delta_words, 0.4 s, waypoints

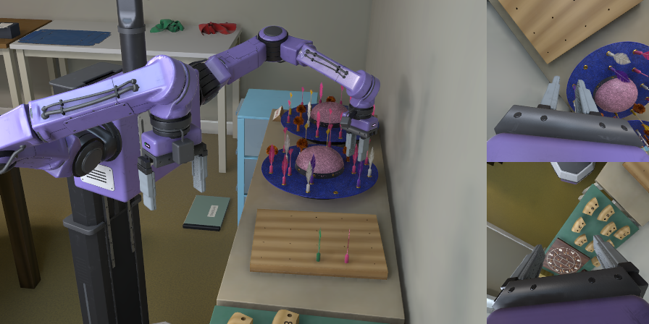R -122 526 912, 0 100 0, 79 0 61, 94. L 334 753 1533, 0 100 1, -67 0 74, 32. Base. Camera 965, 0 45 89, 100 0 0

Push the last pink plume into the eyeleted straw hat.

R right 0 L left 36 down 29 near 177 ccw 5 B500500500
